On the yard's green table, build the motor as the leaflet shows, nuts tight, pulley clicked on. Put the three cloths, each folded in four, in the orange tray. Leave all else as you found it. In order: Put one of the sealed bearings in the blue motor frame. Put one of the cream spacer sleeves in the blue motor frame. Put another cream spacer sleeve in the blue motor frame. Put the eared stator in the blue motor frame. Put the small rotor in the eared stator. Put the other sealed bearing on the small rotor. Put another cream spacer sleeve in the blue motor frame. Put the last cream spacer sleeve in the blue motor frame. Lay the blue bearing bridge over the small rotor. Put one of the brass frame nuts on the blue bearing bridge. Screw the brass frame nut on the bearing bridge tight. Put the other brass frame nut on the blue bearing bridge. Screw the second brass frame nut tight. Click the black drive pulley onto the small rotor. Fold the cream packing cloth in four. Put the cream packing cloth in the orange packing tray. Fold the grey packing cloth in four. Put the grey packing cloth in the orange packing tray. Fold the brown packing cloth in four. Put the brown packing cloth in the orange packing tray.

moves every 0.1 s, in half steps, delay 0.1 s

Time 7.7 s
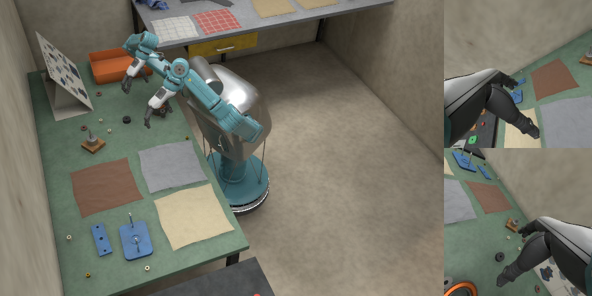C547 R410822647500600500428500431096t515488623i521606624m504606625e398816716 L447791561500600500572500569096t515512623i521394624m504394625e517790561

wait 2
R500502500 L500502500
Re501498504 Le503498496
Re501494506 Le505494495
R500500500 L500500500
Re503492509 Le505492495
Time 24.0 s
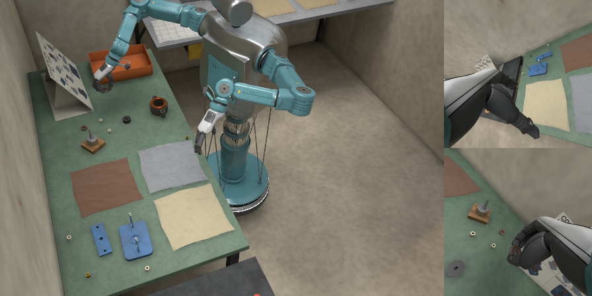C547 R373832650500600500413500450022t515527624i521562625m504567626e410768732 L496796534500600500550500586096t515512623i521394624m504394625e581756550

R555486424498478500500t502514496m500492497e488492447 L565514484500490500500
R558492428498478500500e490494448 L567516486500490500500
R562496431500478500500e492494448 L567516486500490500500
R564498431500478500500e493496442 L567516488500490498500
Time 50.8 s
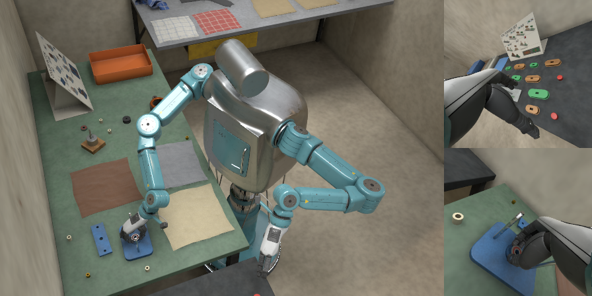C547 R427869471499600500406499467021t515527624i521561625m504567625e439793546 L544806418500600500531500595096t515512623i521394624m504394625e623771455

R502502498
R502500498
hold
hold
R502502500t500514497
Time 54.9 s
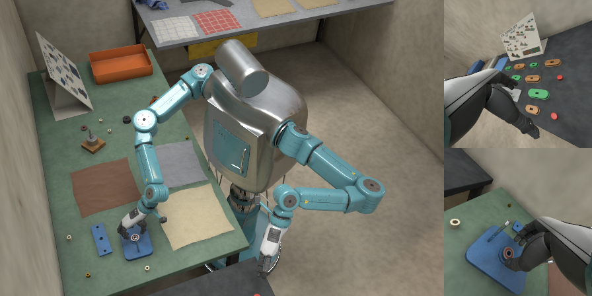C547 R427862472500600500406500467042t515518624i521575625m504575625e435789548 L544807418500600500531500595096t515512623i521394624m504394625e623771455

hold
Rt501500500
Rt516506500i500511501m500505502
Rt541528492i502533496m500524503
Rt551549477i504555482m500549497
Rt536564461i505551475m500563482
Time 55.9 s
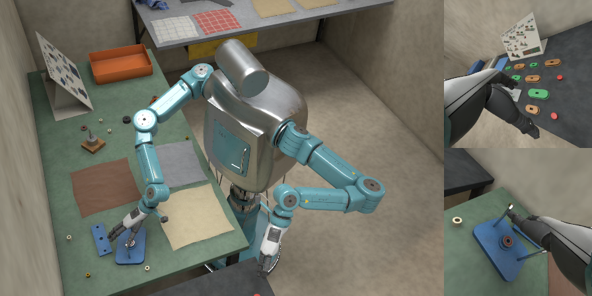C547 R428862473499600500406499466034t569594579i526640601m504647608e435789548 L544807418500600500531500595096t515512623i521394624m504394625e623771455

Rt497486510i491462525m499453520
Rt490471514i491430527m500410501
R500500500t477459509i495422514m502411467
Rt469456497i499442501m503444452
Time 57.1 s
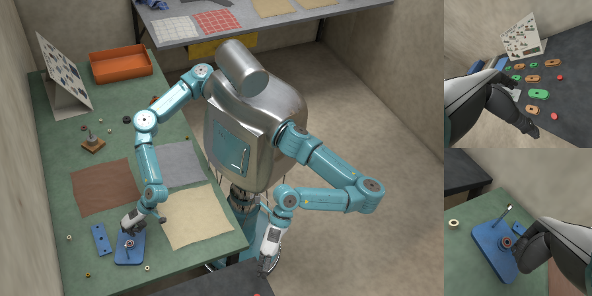C547 R426862472500600500406500467000t521544581i517548625m506543575e436789547 L544807418500600500531500595096t515512623i521394624m504394625e623771455

R488510484
R486512484
R488512486
R492510489
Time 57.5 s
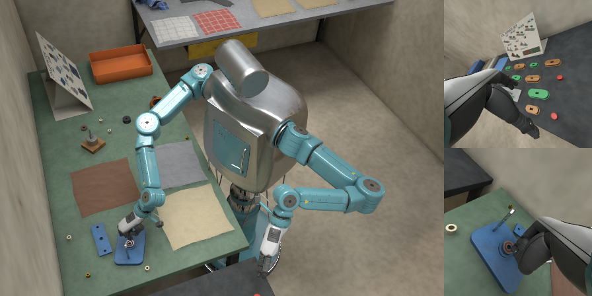C547 R424864469500600501406500467000t521544581i517548624m506543575e439791546 L544807418500600500531500595096t515512623i521394624m504394625e623771455

R495510493
R498510498
hold
hold
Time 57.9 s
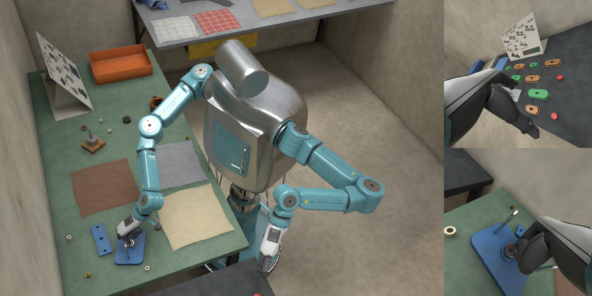C547 R423866467500600500406500467000t521544581i517548624m506543575e441792544 L544807418500600500531500595096t515512623i521394624m504394625e623771455

hold
R500500500
R500502500
R500504500
R500506500
hold
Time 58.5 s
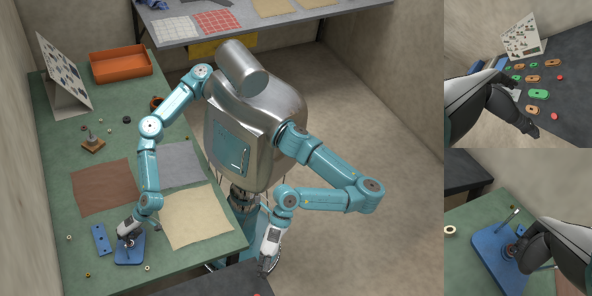C547 R423867467500600500406500467000t521544581i517548624m506543575e441793544 L544807418500600500531500595096t515512623i521394624m504394625e623771455

R500504500
hold
R500502500
R500502500
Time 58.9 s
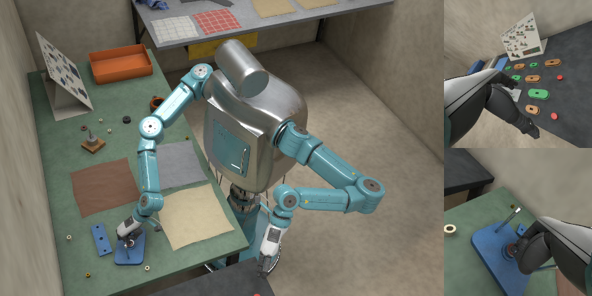C547 R423868467500600500406500467000t521544581i517548624m506543575e442793544 L544807418500600500531500595096t515512623i521394624m504394625e623771455

R500504500
hold
R500504500i500501500
hold
R502504500
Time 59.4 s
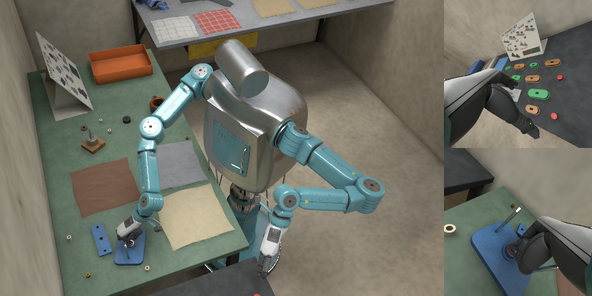C547 R422868467499600500406500467000t521544580i518546624m506543575e442794544 L544807418500600500531500595096t515512623i521394624m504394625e623771455

R502504500
R500500500
Ri499503501
hold
Ri499504501
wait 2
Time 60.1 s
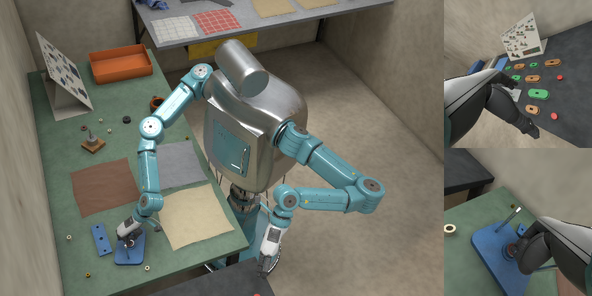C547 R423868467500600500406500467000t521544580i517547624m506543575e442794544 L544807418500600500531500595096t515512623i521394624m504394625e623771455

Ri499504501
R502502500
Ri499505502
hold
R502504500
R502504500
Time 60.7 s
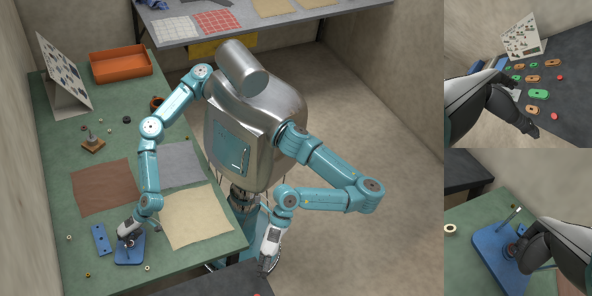C547 R423868467500600500406500467000t521544580i517548625m506543575e442794544 L544807418500600500531500595096t515512623i521394624m504394625e623771455

hold
Ri499504501
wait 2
R500502500i499505502
hold
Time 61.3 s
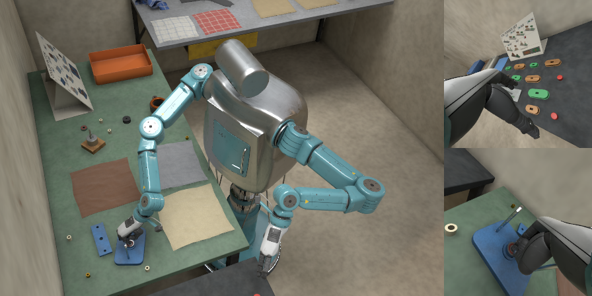C547 R423868467499600500406499467000t521544580i517549625m506543575e442794544 L544807418500600500531500595096t515512623i521394624m504394625e623771455

R500504500i499503501
Ri500499500
hold
hold
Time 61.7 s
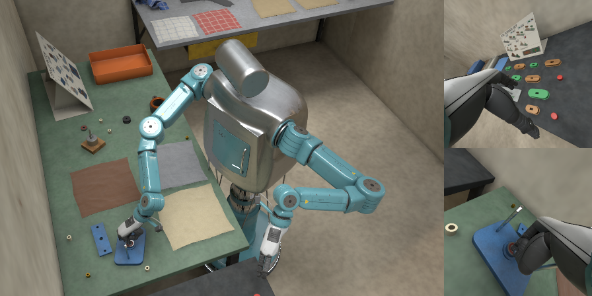C547 R423868467499600500406500467000t521544580i517549625m506543575e442794544 L544807418500600500531500595096t515512623i521394624m504394625e623771455

hold
Ri500501500
Ri500500501
hold
R502504498i500501500
Ri500501500
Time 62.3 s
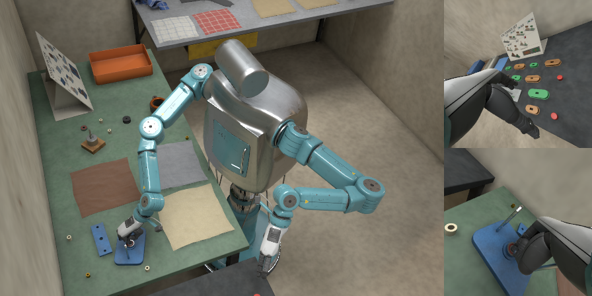C547 R423868467499600500406500467000t521544580i517548625m506543575e442794544 L544807418500600500531500595096t515512623i521394624m504394625e623771455

hold
hold
R504504499i499503501
hold
hold
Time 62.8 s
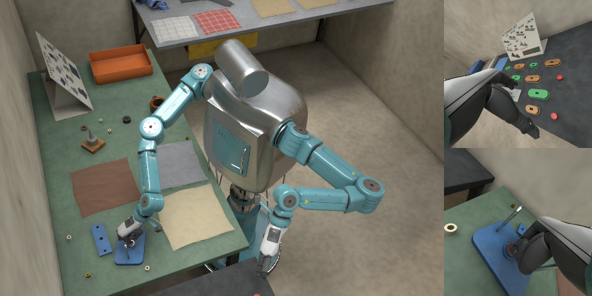C547 R423868467499600500406499467000t521544580i517547624m506543575e442794544 L544807418500600500531500595096t515512623i521394624m504394625e623771455

hold
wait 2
R502502498i500501500
hold
hold
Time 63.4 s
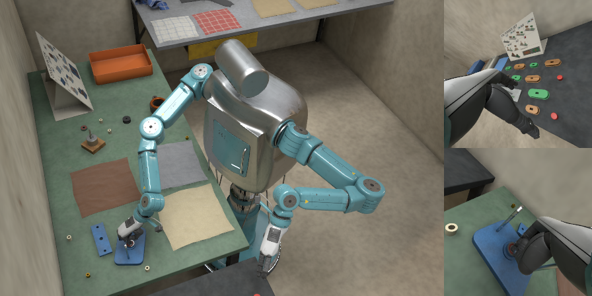C547 R423868467499600500406499467000t521544580i517548624m506543575e442794544 L544807418500600500531500595096t515512623i521394624m504394625e623771455

Ri499502501
R504506499i499503501
R504510499
R502514500i500501500
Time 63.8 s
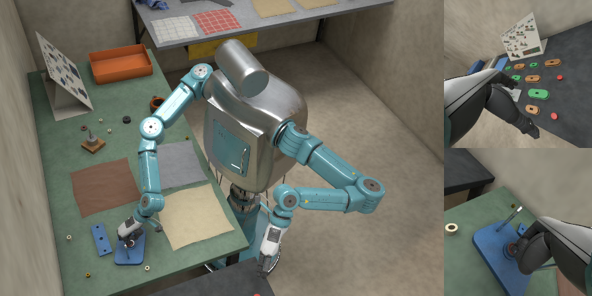C547 R423868467499600500405499467000t521544580i517549625m506543575e442794544 L544806418500600500531500595096t515512623i521394624m504394625e623771455

R502516500
R502516500
R504518501i499503501
Ri499505502
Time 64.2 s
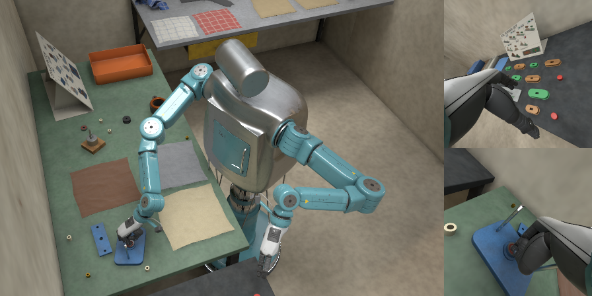C547 R423869467499600500405499467000t521544580i517547624m506543575e442794544 L544806418500600500531500595096t515512623i521394624m504394625e623771455

R506520501i499504502
Ri499503501
Ri500502501
hold
R506520501
R506520501
Ri499503501
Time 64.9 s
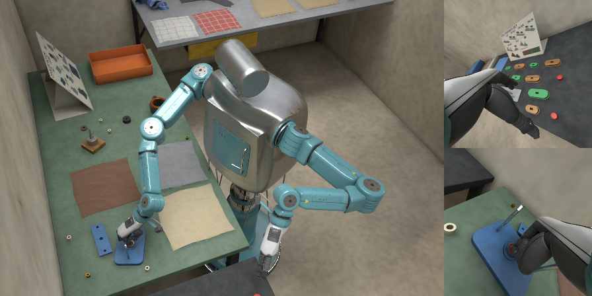C547 R423869467499600500405499468000t521544580i518546624m506543575e443795544 L544806419500600500531500595096t515512623i521394624m504394625e623771455

Ri499504501
hold
R506522501
hold
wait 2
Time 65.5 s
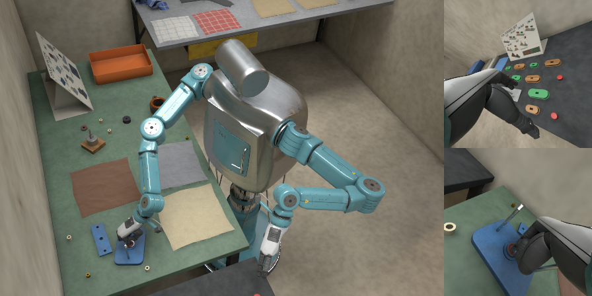C547 R423869467499600500405499468000t521544580i518545624m506543575e443795544 L544806419500600500531500595096t515512623i521394624m504394625e623771455

R508508499i499506502
R508498499
R504480501i499506502
R502462500
R500444502500500498500i500501500
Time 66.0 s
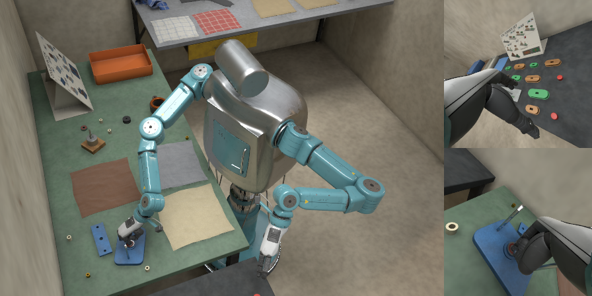C547 R424868467500600500406500467000t521544580i517550625m506543575e441794544 L544807418500600500531500595096t515512623i521394624m504394625e623771455

R501434504i500497499
R503430509e474456512
R504432511i500497499e476456512
R504442513
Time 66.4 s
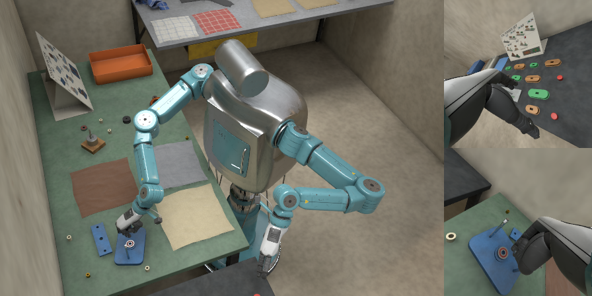C547 R424854468500600500406500467000t521544580i517550625m506543575e436786547 L544806418500600500531500595096t515512623i521394624m504394625e623771455

R504452511i500499500
R503464509
R503476507
R501488504
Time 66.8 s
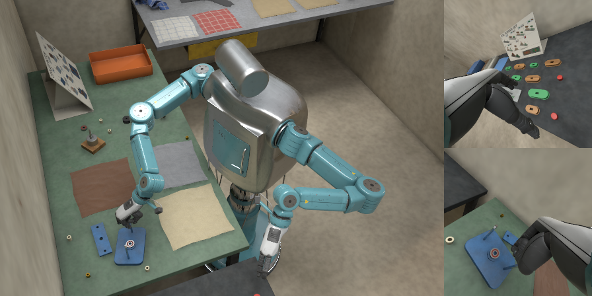C547 R425843471500600500406500467000t521544580i517548625m506543575e432780550 L544807418500600500531500595096t515512623i521394624m504394625e623771455

hold
hold
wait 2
R498496510
R497492522500502498500
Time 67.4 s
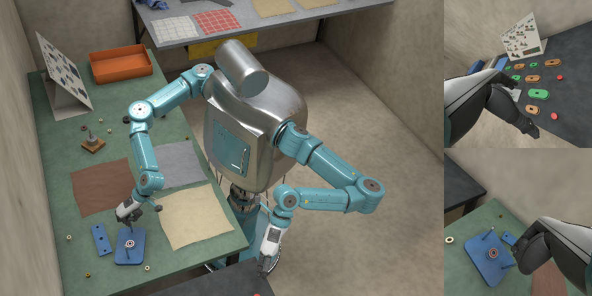C547 R425842471500600500406501467000t521544580i517548625m506543575e432779550 L544807418500600500531500595096t515512623i521394624m504394625e623771455

R494488536500504498500
R492484547500506500500
R490482561500506500500e466482547
R486482573500508500500e463480557
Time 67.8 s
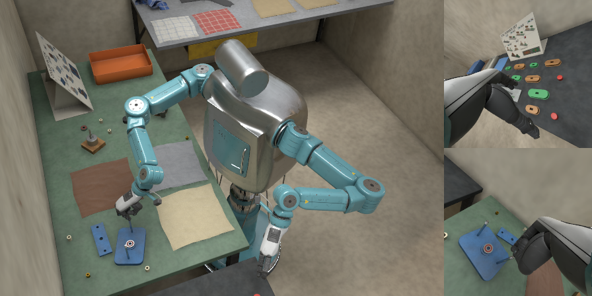C547 R424840478501600500405501469000t521544580i517548625m506543575e427778555 L544807418500600500531500595096t515512623i521394624m504394625e623771455

R480486588500510500500e460484571
R476488598502510500500
R474490603502510500500
R474494603502510498500
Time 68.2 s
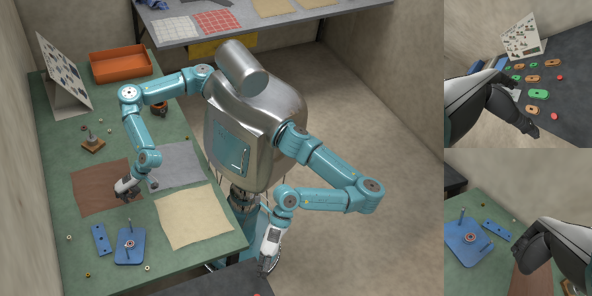C547 R420836496500600500403500476000t521544580i517548625m506543575e419775570 L544807418500600500531500595096t515512623i521394624m504394625e623771455

R472498603500512498500e477490596
R470500602502512500500
R470500602502512500500
R470500602502510500500
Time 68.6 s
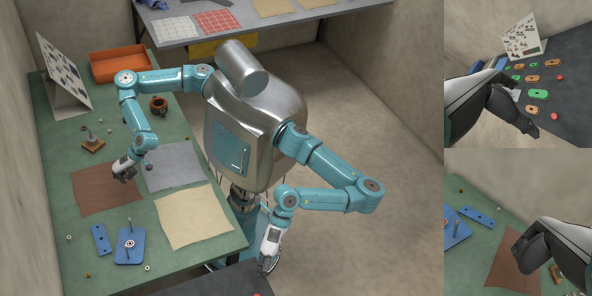C547 R414835518501600500401501483000t521544580i517548625m506543575e414773590 L544807418500600500531500595096t515512623i521394624m504394625e623771455

R470500602500510500500
R470500602500510500500
R468500602502512500500e520496602
R470502602502512498500e528494602
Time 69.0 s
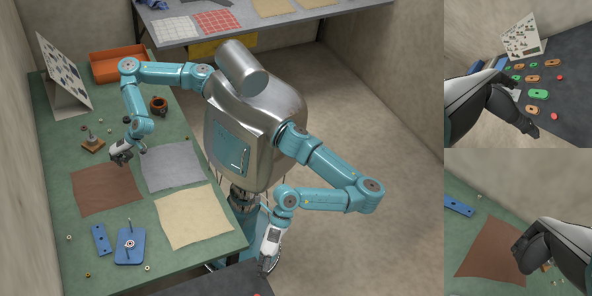C547 R406835543500600500400500492000t521544580i517548625m506543575e416773618 L544807418500600500531500595096t515512623i521394624m504394625e623771456

R470500601500510500500e537494599
R470502602500510500500
R468502602500512500500
R468504602502512500500
